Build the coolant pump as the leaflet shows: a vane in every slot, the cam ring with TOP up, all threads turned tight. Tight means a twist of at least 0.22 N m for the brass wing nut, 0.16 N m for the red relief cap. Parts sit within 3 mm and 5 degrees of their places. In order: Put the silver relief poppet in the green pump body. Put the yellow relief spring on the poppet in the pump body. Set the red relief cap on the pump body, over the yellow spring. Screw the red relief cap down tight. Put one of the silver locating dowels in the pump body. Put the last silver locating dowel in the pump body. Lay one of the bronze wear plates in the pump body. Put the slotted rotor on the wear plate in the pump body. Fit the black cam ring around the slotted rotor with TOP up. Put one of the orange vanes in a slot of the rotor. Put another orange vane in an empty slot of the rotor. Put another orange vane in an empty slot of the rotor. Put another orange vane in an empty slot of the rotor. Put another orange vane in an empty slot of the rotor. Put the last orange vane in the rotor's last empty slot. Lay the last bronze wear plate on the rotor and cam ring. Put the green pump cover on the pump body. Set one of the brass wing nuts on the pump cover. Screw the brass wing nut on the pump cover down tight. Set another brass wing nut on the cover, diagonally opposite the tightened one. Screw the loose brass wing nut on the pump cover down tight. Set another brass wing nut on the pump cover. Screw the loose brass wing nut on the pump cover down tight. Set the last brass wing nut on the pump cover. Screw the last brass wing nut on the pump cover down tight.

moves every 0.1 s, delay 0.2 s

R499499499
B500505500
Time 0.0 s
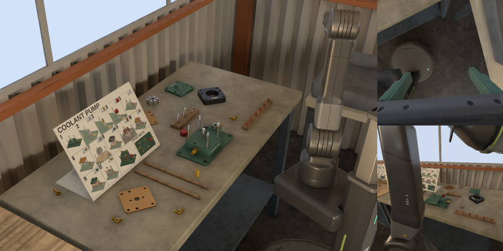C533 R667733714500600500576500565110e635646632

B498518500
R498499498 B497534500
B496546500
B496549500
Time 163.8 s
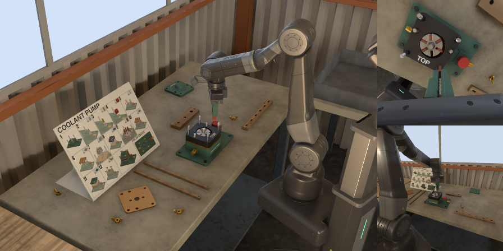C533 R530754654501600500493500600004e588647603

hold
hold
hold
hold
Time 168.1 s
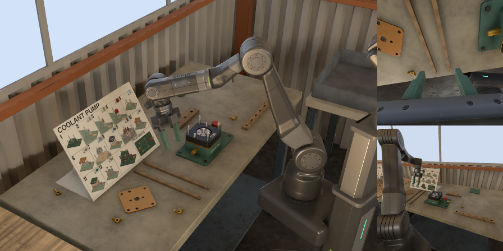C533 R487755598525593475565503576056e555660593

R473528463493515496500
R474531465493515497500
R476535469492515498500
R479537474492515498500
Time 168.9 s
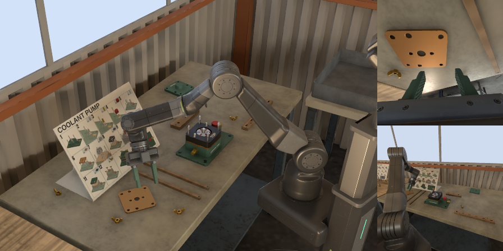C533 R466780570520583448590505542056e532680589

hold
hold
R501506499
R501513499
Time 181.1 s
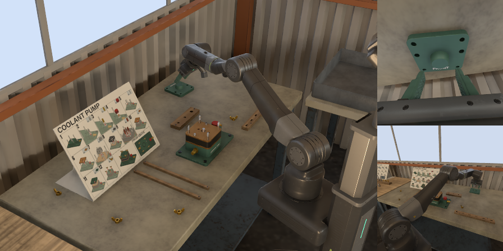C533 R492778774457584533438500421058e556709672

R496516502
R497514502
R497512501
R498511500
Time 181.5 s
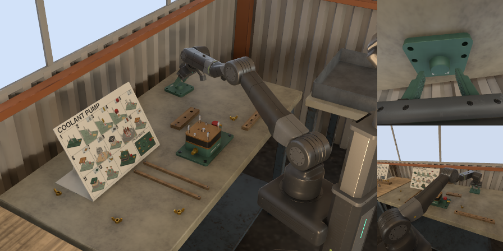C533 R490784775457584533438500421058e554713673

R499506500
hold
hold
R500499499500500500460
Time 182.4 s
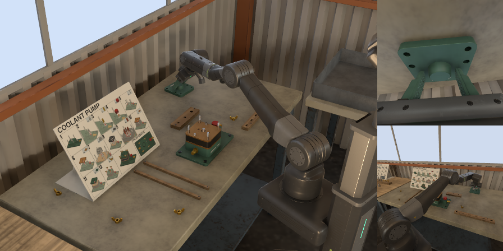C533 R489788776457584533438500421058e553717674

R501498498500500500490
R501490497500498500490
R501481495500495500500
R501472491501490500500
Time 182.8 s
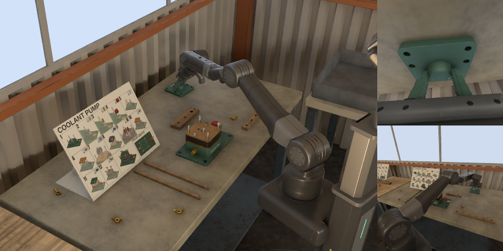C533 R489788776457584533439500421043e553717674

R502470486501485500500
R503473481500482501500
R504476478500481501500
R504479476500480500500
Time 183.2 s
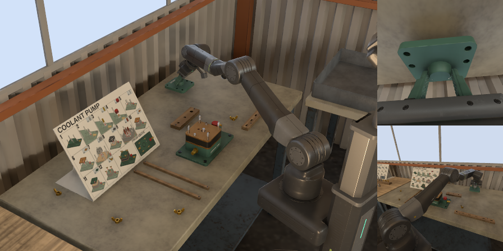C533 R489779773453584527450500413042e556711673

R504480475500480500500
R504481474500481500500
R505482473500481500500
R505484471500480500500
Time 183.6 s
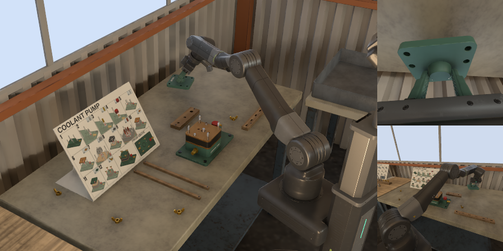C533 R491771763447584512477500403042e560704672

R506486471500480500500
R506486471500481500500
R506486471500481501500
R506488470500480501500
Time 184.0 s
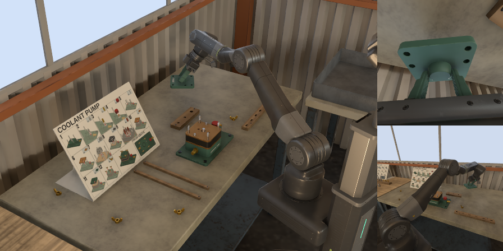C533 R493765752446584497506500400042e562697669

R506489470500480500500
R506489470500481500500
R507489470500481500500
R507490469500480500500
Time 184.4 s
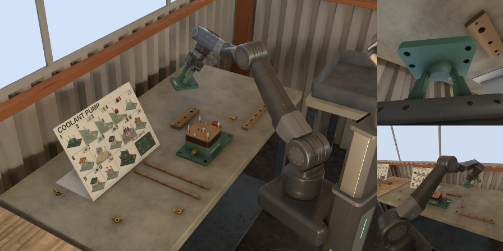C533 R495761740449584482534500406042e564692666

R507491469500480500500
R507491470500481500500
R508491470500481500500
R508492470500480500500
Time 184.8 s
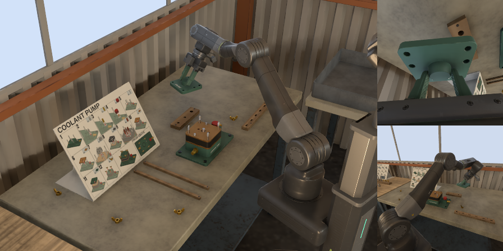C533 R498757727456584468559500419042e564688663

R508493470500480500500
R508494470500481500500
R508493470500481500500
R508493470500480500500
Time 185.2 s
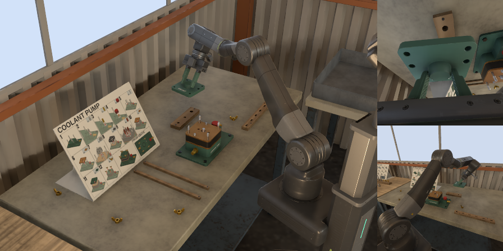C533 R501755715467584457580501439042e563684659

R508494471500480499500
R508494471500481499500
R508494471499481500500
R509494472499481500500
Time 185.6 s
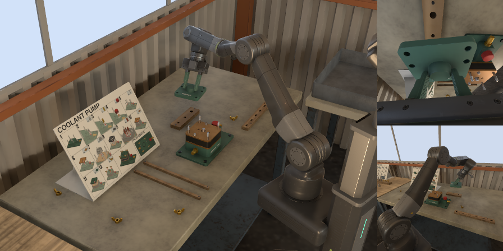C533 R504753702480584450594501465042e562680653

R509495472500481500500
R509496471500481500500
R508495471500480500500
R508496473500481500500
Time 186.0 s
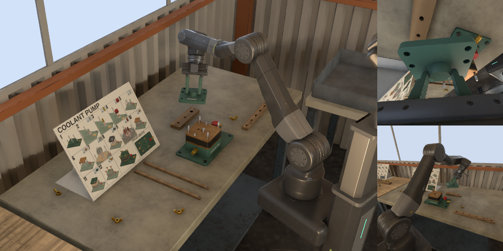C533 R508751690496584446600500492042e560676647

R508496473500481500500
R509497473500481500500
R509497473500481500500
R508497473500481500500
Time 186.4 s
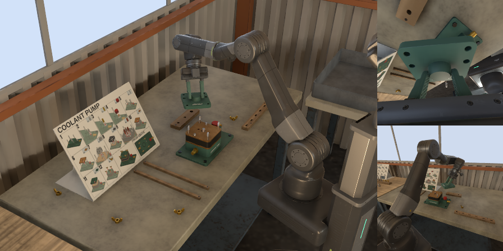C533 R511750679511584447598500521042e559671639

R508497473500481500500
R508498473500481500500
R508499474500481500500
R508500474500481500500
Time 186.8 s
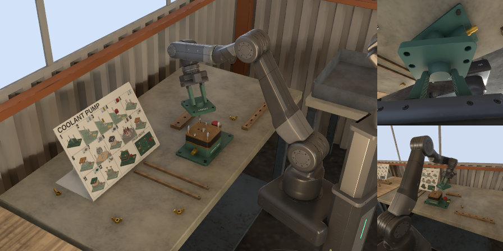C533 R515750667526584453588500548042e559667631

R508500474500481500500
R508501475500481500500
R507503476500482500500
R506504481500485499500
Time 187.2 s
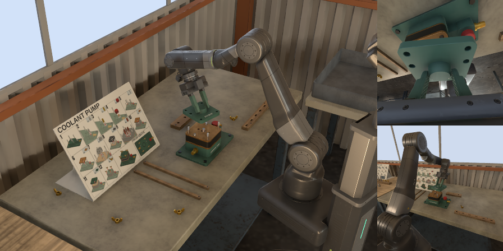C533 R518751656538584462571500571042e559663622

R504503487500489499500
R503501493499494500500
hold
hold
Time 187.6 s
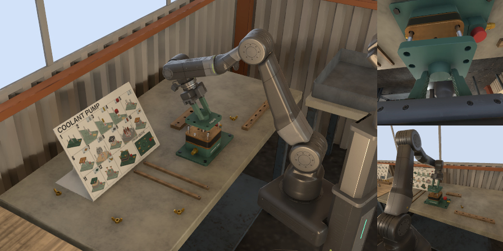C533 R520753648546584471554499584042e559661616

hold
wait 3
R502498501
hold
hold
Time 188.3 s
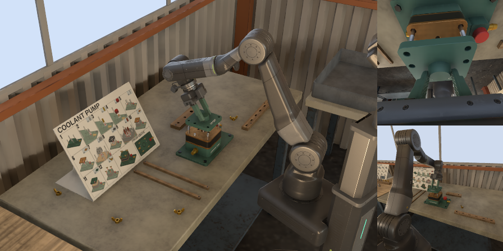C533 R520753647547584472551500586042e559661615

hold
R502504499501500500500
R502509499
R502510499500500499500
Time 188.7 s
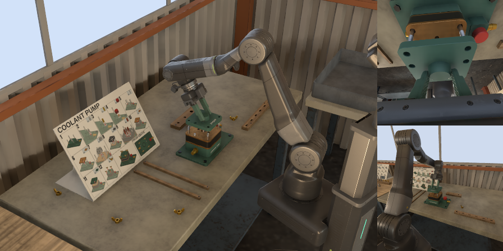C533 R521754647546584472551500586042e560661615

R501510500
R501514500
R501517500
R501515500
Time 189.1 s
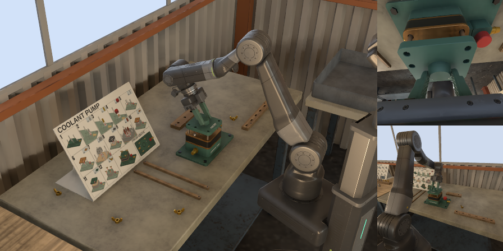C533 R521759647547584472551499586042e558662616

R501510500
R501504500
hold
hold
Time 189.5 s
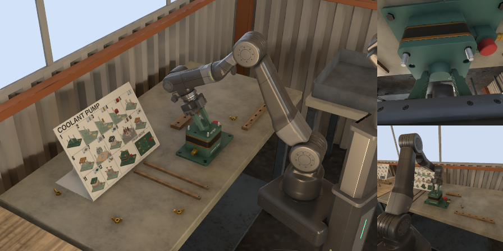C533 R521765647547584472551499586042e555664617

R501502500500500500510
hold
hold
hold
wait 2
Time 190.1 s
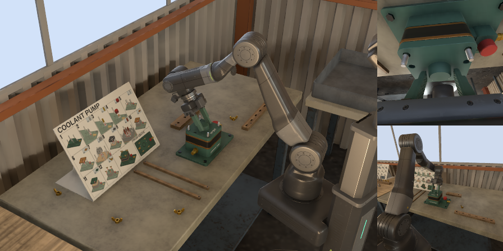C533 R521766647547584472551499586052e555665617

R502494500501500501500
R503483502
R509477512502497503478
R519480528504493507500
R527487540505491510500
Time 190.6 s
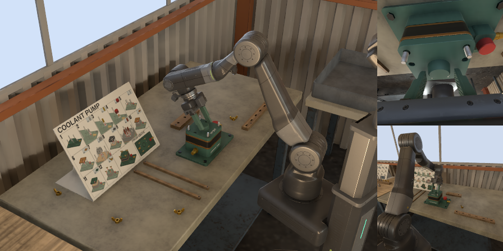C533 R521763648547584473551499586052e556663617

R531494546505490510500
R531501547505489510500
R530506547505489511500
R530509546504489512500
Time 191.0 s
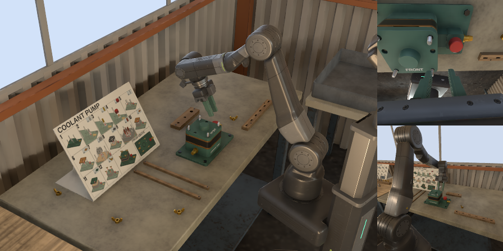C533 R531757663538591483541500591030e567658618

R530513546504489512500
R529517545504489511500
R527522542503490511500
R525528539503490512500
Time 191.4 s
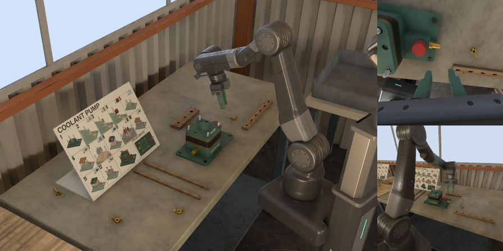C533 R543761683524597493526501597030e575656624

R522534535503489512500
R517535526502490511500
R510530516501493508500
R505520508501496505500
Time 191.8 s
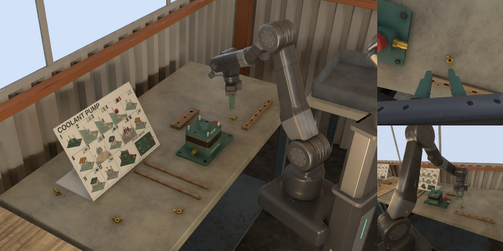C533 R553772700508600499510500599030e580658634

R502509502
hold
R500499499
hold
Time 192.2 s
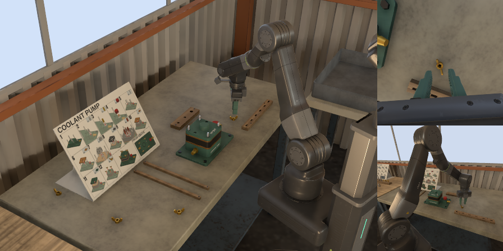C533 R556782705500600500503500600030e580661640

R499504499
R499512499500501500500
R499517499
R499517499500501500500
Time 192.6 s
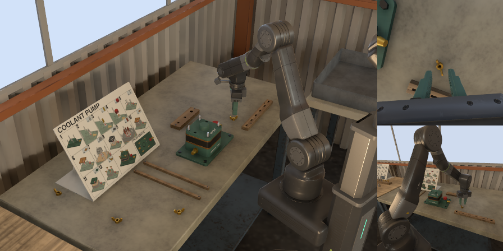C533 R556783705500600500503500600030e580662640

R500514498
R501513499
R501510499
hold
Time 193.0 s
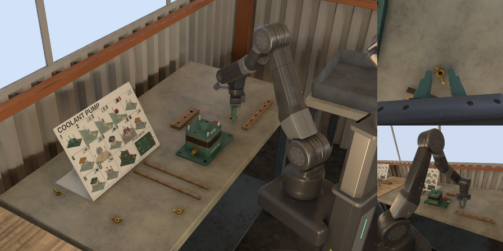C533 R555790705500600500505500600030e577665644

R500500499
R500499499500500500470
hold
hold
hold
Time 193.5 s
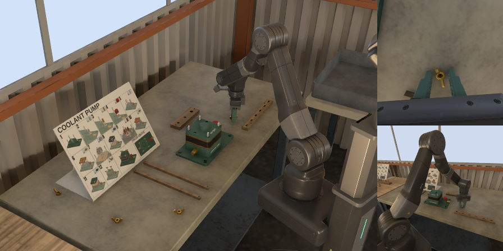C533 R555792705500600500505500600030e576666645

hold
hold
R500497499
R498485497
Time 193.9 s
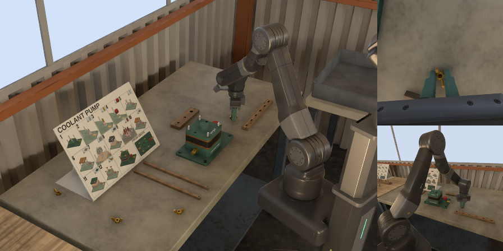C533 R555792705500600500505500600015e576666645

R495472494
R489460487
R482455480500499500500
R474456474
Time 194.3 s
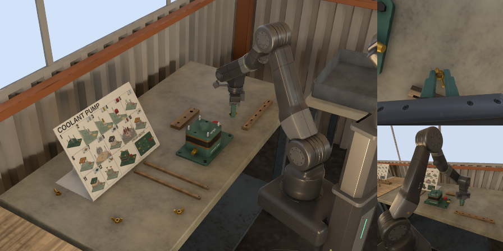C533 R554784703500600500505500600015e578663641

R470462470
R467468466
R466473464500499501500
R464477462
